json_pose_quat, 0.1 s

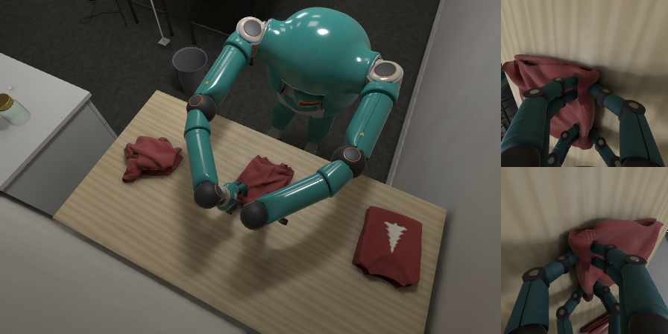R 570 -44 25, -42 18 -89, -91 0 43, 17, tips 0 -18 145, 12 17 146, -12 17 146. L 566 53 25, -43 2 -90, 90 -2 -43, 15, tips 0 16 144, 12 -17 146, -12 -17 146. Base. Camera 868 126 950, -41 -18 -90, -43 90 1
{"right": {"position": [0.570, -0.044, 0.025], "rotation": [0.092, 0.672, -0.702, -0.214], "gripper": 0.017, "thumb": [0.000, -0.018, 0.145], "index": [0.012, 0.017, 0.146], "middle": [-0.012, 0.017, 0.146]}, "left": {"position": [0.566, 0.053, 0.025], "rotation": [0.159, -0.697, -0.683, 0.150], "gripper": 0.015, "thumb": [0.000, 0.016, 0.144], "index": [0.012, -0.017, 0.146], "middle": [-0.012, -0.017, 0.146]}, "base": [0.000, 0.000, 0.000]}

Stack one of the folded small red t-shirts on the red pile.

{"right": {"position": [0.569, -0.044, 0.024], "gripper": 0.012, "thumb": [0.000, -0.014, 0.144], "index": [0.012, 0.013, 0.145], "middle": [-0.012, 0.013, 0.145]}, "left": {"position": [0.566, 0.053, 0.024], "gripper": 0.002, "thumb": [0.000, 0.008, 0.141], "index": [0.012, -0.009, 0.144], "middle": [-0.012, -0.010, 0.144]}}
